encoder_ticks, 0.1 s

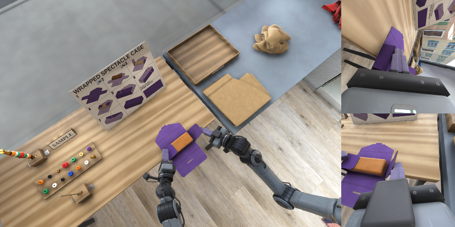R joints 13 -3 8 107 -6 -58 -3, 658 -275 881, 88 0 -47, 0 -100 0, 0. L joints 73 10 -84 50 -21 8 -34, 754 -77 871, 52 -73 -45, 7 -49 87, 0. Torso joints 310. Base. Camera 657 20 1872, 18 -27 -95, -83 -55 0
2197,2008,2135,3263,1979,1390,2018,0,2876,2167,1089,2614,1807,2143,1662,0,310,0,0,2048

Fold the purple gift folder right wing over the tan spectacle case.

2294,2013,2103,3208,1976,1251,2029,0,2875,2167,1087,2614,1805,2139,1663,0,310,0,0,2048
